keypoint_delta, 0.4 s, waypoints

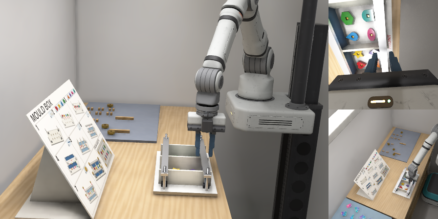R 139 455 1182, 0 100 0, 100 0 -2, 28. Base. Camera 537, 1 27 96, 100 -4 0

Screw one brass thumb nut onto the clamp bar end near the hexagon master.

R452474550487499501515499502 B500500500
